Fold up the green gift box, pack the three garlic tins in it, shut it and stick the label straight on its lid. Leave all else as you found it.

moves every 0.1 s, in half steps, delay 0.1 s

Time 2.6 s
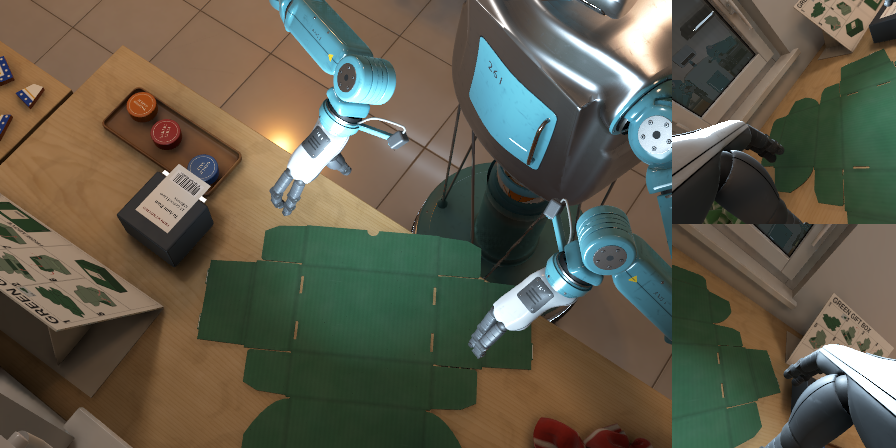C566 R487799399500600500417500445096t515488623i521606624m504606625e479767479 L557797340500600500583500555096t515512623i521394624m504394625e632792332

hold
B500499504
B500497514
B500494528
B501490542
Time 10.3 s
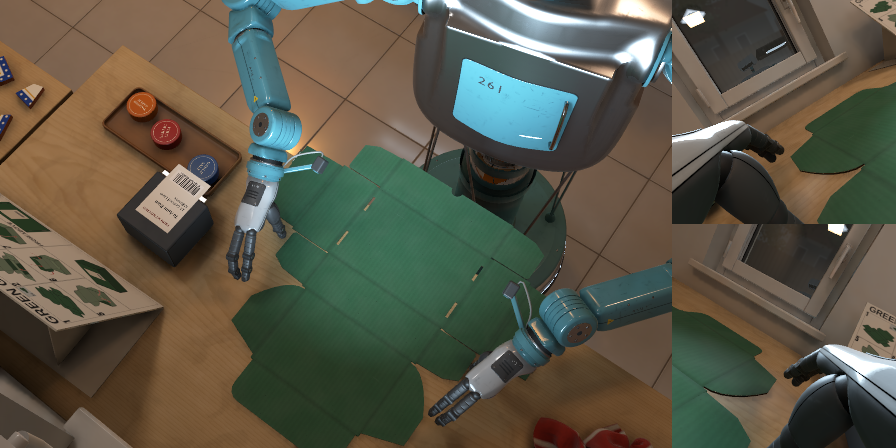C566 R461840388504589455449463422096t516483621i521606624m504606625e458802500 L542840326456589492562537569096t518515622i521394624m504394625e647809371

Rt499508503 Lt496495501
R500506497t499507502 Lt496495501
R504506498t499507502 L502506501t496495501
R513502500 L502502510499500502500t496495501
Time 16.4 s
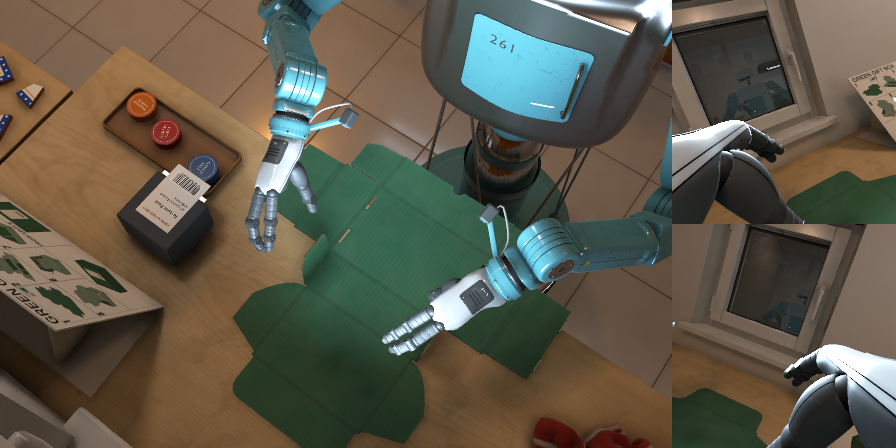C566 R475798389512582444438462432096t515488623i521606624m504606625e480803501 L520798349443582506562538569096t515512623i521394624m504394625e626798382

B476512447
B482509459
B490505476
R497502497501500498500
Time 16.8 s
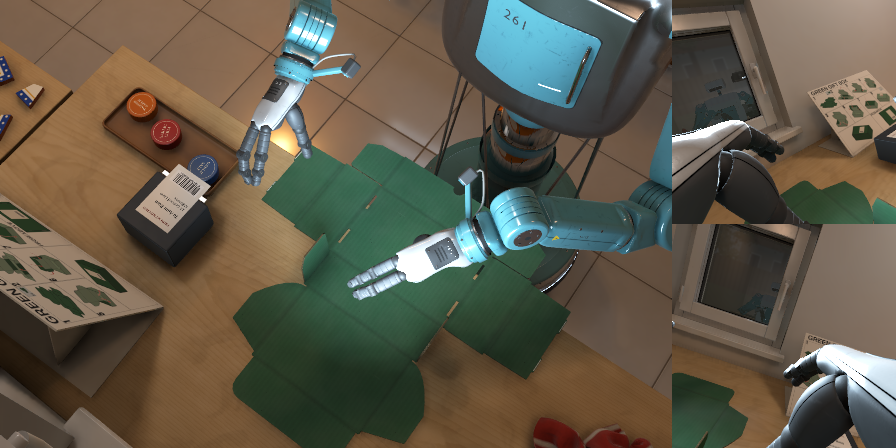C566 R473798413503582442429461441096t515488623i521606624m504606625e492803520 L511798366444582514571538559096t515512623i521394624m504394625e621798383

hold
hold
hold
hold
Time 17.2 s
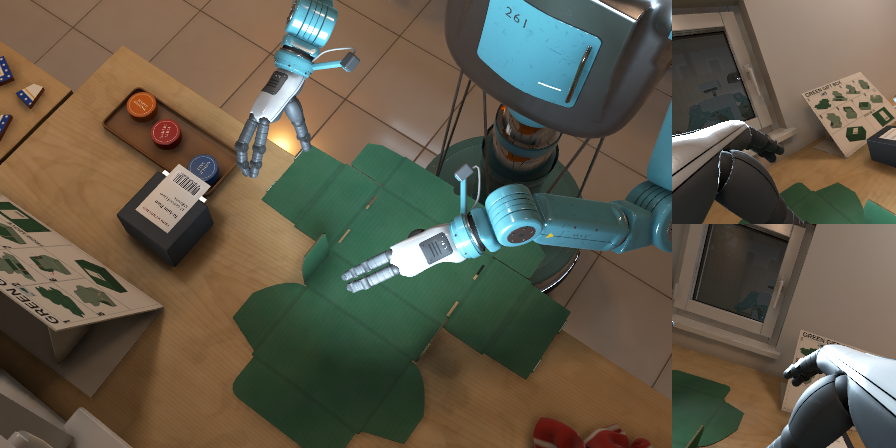C566 R472798413504582443428462442096t515488623i521606624m504606625e492803520 L511798366444582515571538559096t515512623i521394624m504394625e621798383

hold
hold
R522536518502492501500 L538520500498496499500
R545572537503484503500 L577538501498492499500
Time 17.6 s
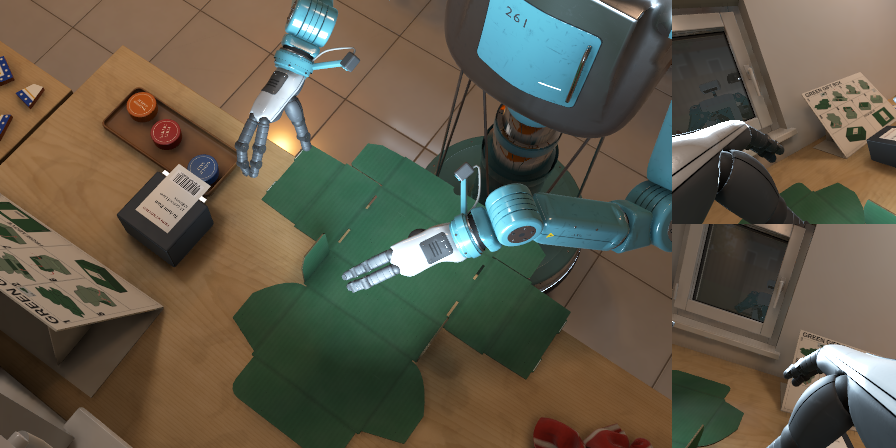C566 R474801414504582443429462440096t515488623i521606624m504606625e493803522 L513800366444582514571538559096t515512623i521394624m504394625e624799383

R557588544503482505500 L598546500498490499500
R555586543503482505500 L595546501498490499500
R554588542505482504500 L594548499498490496500
R551588542505482504500 L594548499498490496500
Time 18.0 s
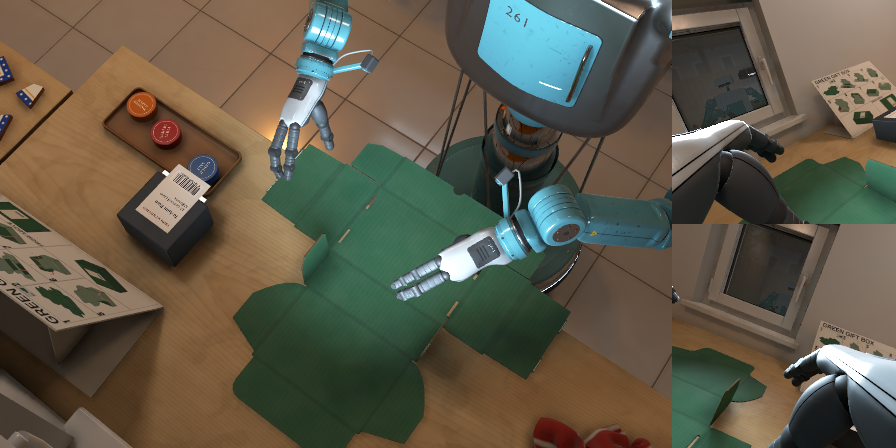C566 R486820423509584446439462430096t515488623i521606624m504606625e501804538 L533810366445583508567538564096t515512623i521394624m504394625e644806388

R544588538503486503500 L595546501498492496500
R530588533502492501500 L594548499497492497500
R516582521 L594548499498490499500
R508568512 L594548499500490497500
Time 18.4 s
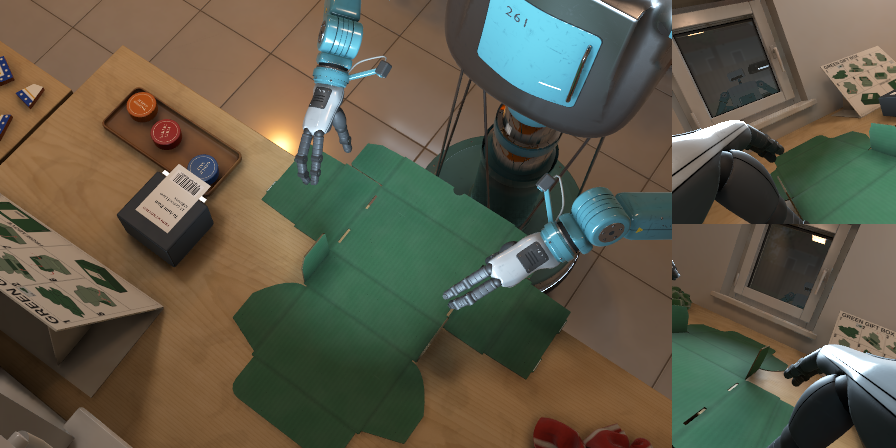C566 R492836430511585448445462426096t515488623i521606624m504606625e507804545 L551818366445584504563538567096t515512623i521394624m504394625e660806393

R503540505 L592548501498490496500
L587552501497490497500
L571562504
L552570506500496497500
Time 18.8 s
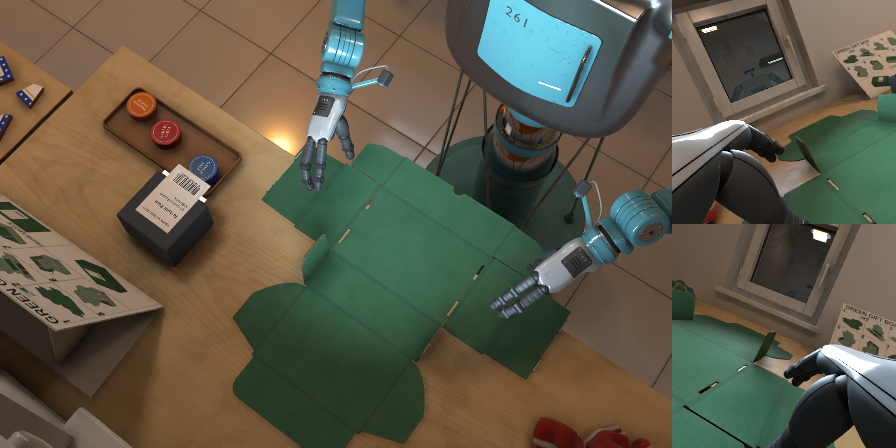C566 R493843431511585448445462426096t515488623i521606624m504606625e511806546 L570829366446584499559538571096t515512623i521394624m504394625e678803403

R498500499 L529570506
R498500499500498500500 L512560505
L503536503500500500500
R500500500 L500514503
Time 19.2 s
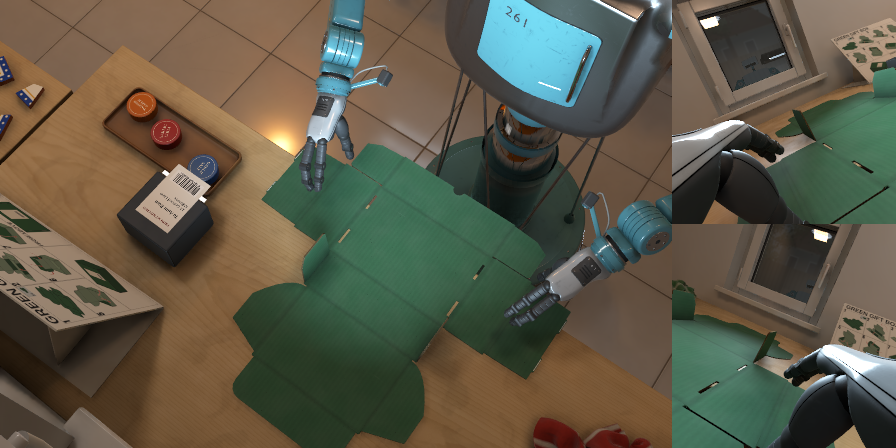C566 R493843431512585448446462425096t515488623i521606624m504606625e510806546 L576843367447585498559538572096t515512623i521394624m504394625e683804411

hold
hold
hold
R508500494 L492498506
R515498489 L485496511
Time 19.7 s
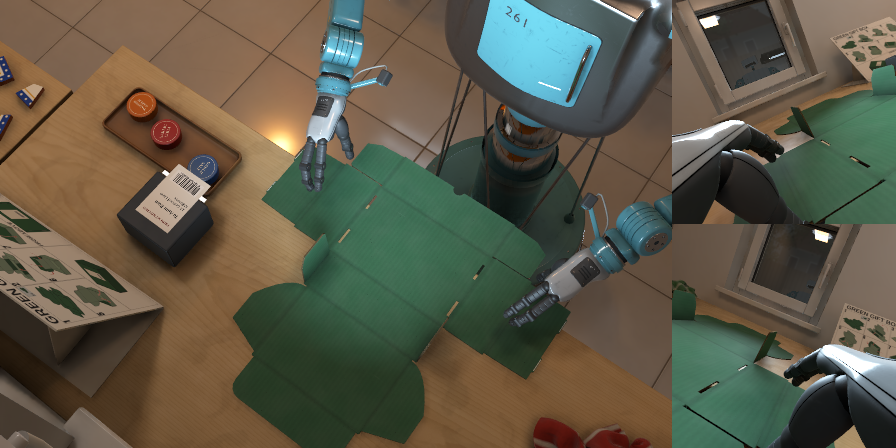C566 R493843431512585448445462425096t515488623i521606624m504606625e510806545 L575843367447585498559538572096t515512623i521394624m504394625e682804411

R513490490 L485490511
R508480494t501500500 L491482505502500501500
R507472495498500499500 L493474505
R508466494498502496500t505500501 L492466506502500504500t504500501
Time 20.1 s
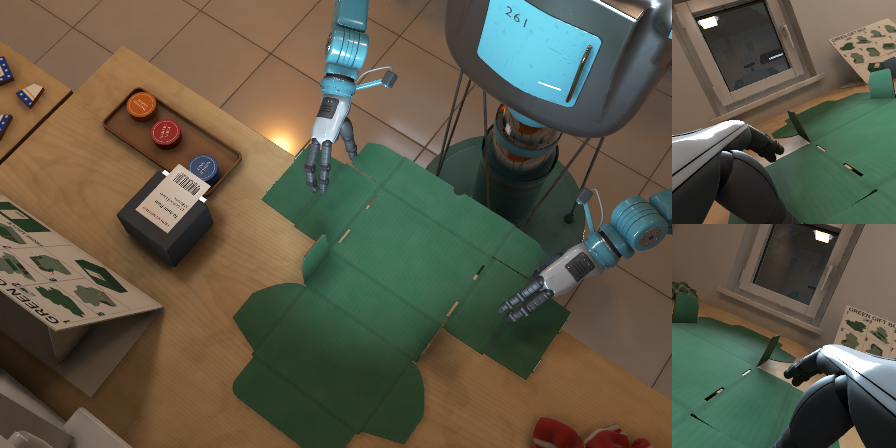C566 R495840429512585448446462425096t512487622i521606624m504606625e510807544 L573840369447585499559538572096t511513622i521394624m504394625e681805411

R513462490 L487462510t506499501
R520460485497500495500t506501501 L481460513503498505500t507499501e492502494
R528460479497500495500t507501501 L474460520t508499501e483510496
R534464474497500495500t507501501 L466464526505498504500t507499501e475520503
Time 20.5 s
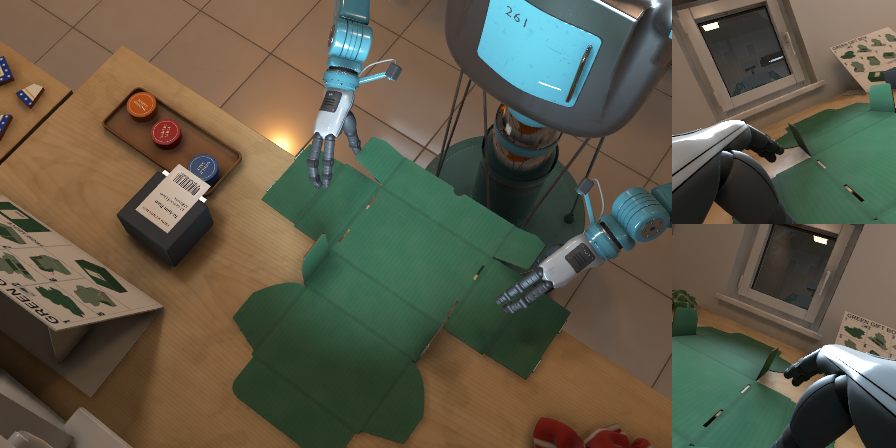C566 R498832427514584447445462426096t514487623i521606624m504606625e510808542 L570832371445584500558538572096t514513623i521394624m504394625e680805410

R541470469497502495500e517526467 L459468531505500507500e464530509
R545476464495502496500 L452476536505500507500e456534516
R550488461494500495500 L450488539503500505500
R554502459495500493500t501501500 L447500542503500505500t501500500
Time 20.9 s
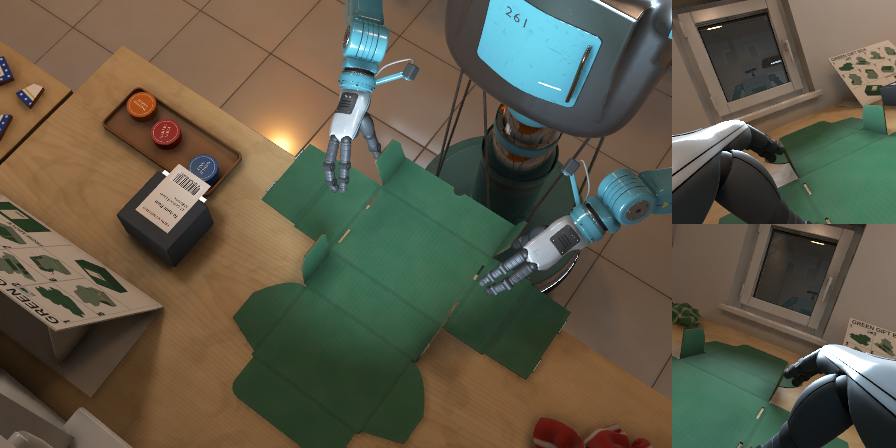C566 R507826420516582445443462427096t518488623i521606624m504606625e515814534 L561826378442582502556538574096t518512623i521394624m504394625e671812413

R553516461t500501500 L449516541t500499500
R549526462498500499500 L451528538503500503500t499500500
R541538469t499500500 L458538533
R533544475 L467542525
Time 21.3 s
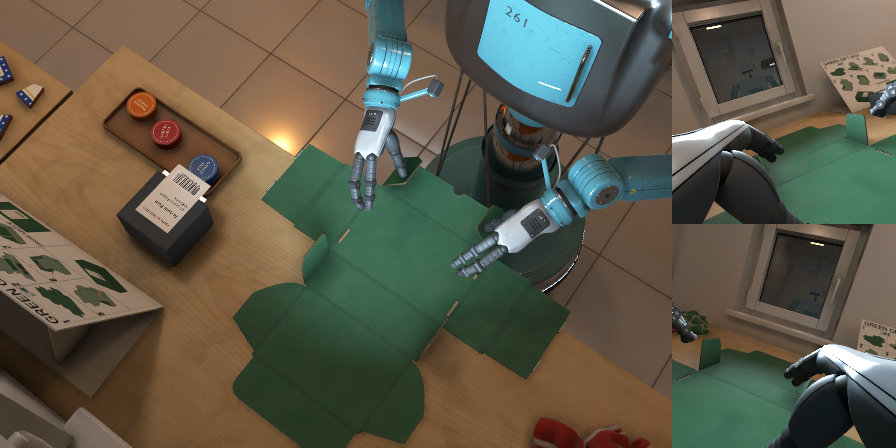C566 R518830411518580443442462428096t517489623i521606624m504606625e525819527 L551830386440580504556538574096t516512623i521394624m504394625e661818420

R521542484 L478540518
R510528490t499500500 L490528510t499500500
R497488503t499500499 L504488498
R484448513 L517448486
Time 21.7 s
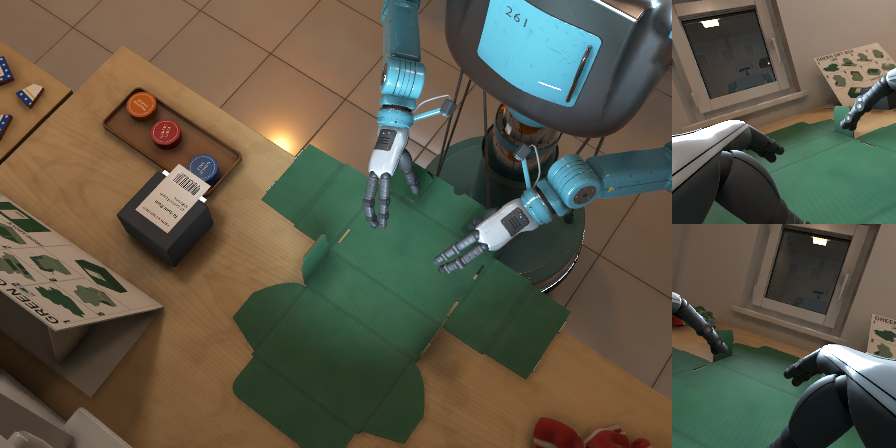C566 R522837408518580443442462428096t516488623i521606624m504606625e529821525 L547837389440580504556537574096t516512623i521394624m504394625e659819423

R467424525 L532424474
R454422534t500499500 L545424464
R438440547 L561440451
R422462557 L575462440499500502500e583442444
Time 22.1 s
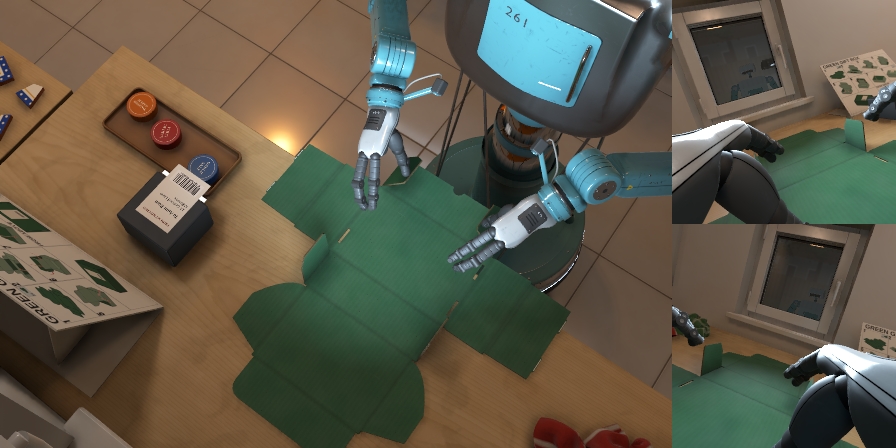C566 R514822414518580443442462428096t515488622i521606624m504606625e517816530 L554822383440580504555538574096t515512623i521394624m504394625e667814413

R413492558496496502500 L580492431497502503500
R410516556492494504500e433422585 L578516427493506505500
R409532554491494505500 L576532426492508506500
R409538554491494505500 L574536426494508508500
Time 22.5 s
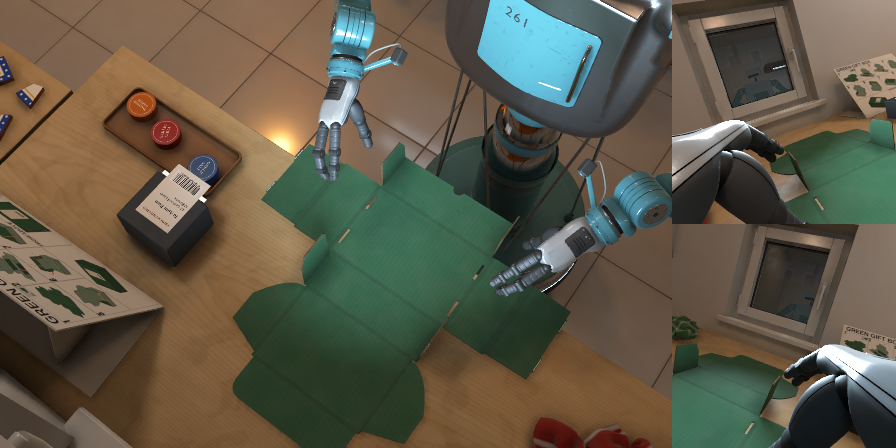C566 R496821426519578441445458427096t516488623i521606624m504606625e503801546 L571821369438579503557541571096t515512623i521394624m504394625e686798405

R408540552492492504500 L572538425494506508500
R412542547492492504500 L568542426492506506500
R424552536493496505500 L555554436493504505500
R441564521496498505500 L536564450496502505500
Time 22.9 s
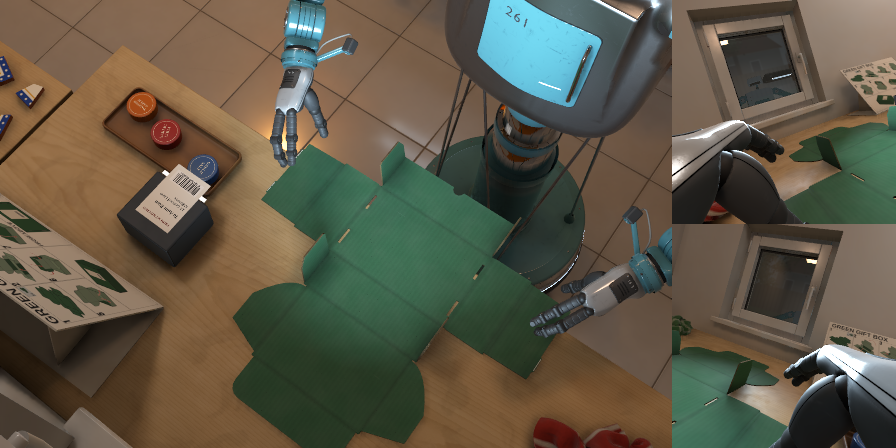C566 R477830437520575437450453427096t516488623i521606624m504606625e491784552 L585830353435576503558548566096t515512623i521394624m504394625e692783396

R467566509 L517566470
R486560501 L506560487
R498536499 L500536497
R500512500500500500500 L499512502
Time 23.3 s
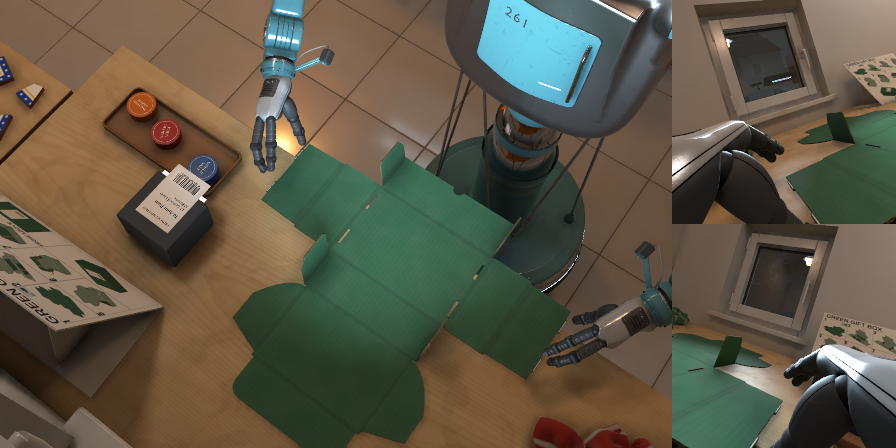C566 R471842439519575437452451428096t516488623i521606624m504606625e489785548 L589842348433574502557549565096t515512623i521394624m504394625e689784393

hold
hold
R501500498 L500500500
L500500500500502500500
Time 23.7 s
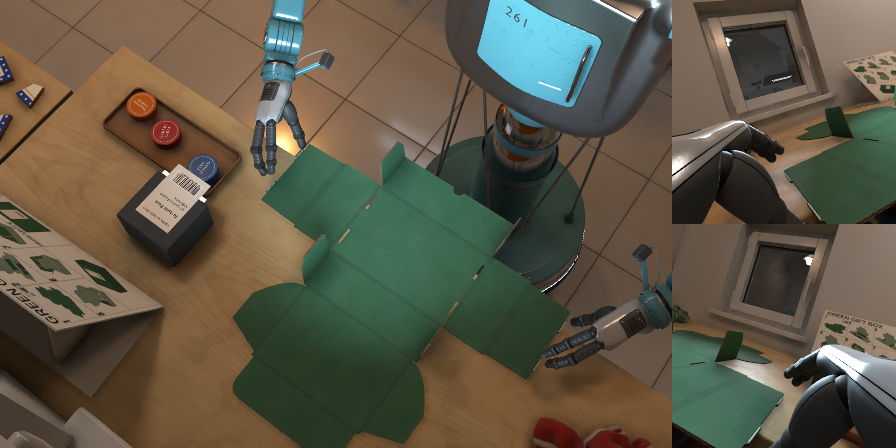C566 R471843439519575437452451428096t516488623i521606624m504606625e489786547 L589843348433575502557549566096t515512623i521394624m504394625e688785394

hold
hold
hold
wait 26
R505500491 L489500504
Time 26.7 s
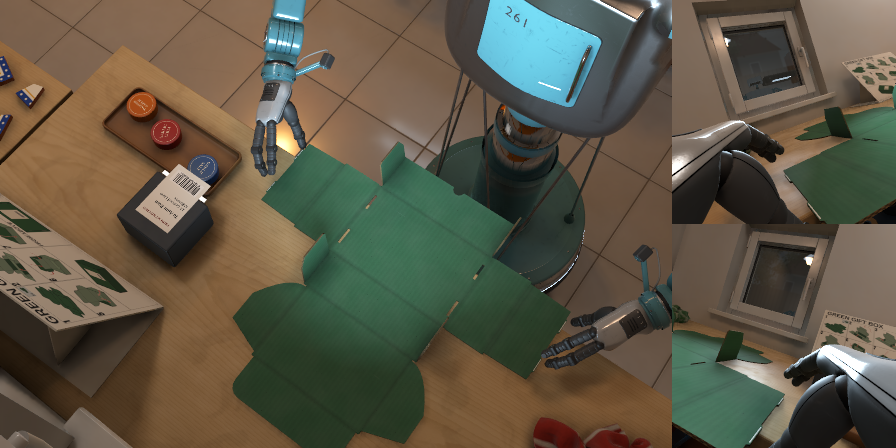C566 R471843439519575437452451428096t516488623i521606624m504606625e489786547 L589843348433575503558549565096t515512623i521394624m504394625e688785393

R510498482 L479498506
R511490480 L478490505
R509478486 L483478504
R509464492 L489464507
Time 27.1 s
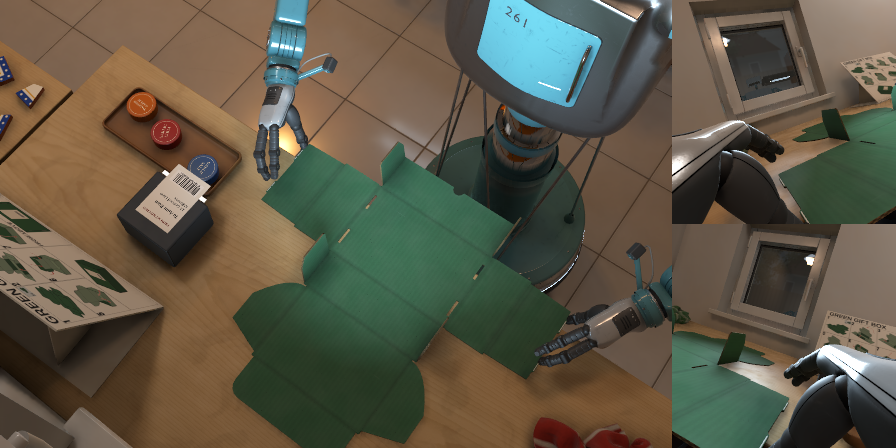C566 R473842435519575437452451428096t515488622i521606624m504606625e489787546 L585842349434575503558549565096t514512623i521394624m504394625e687786393

R512454492 L490456510
R515446489 L485448511t503499500
R518442484t504501501 L480442515t505499501
R526438480 L472438521
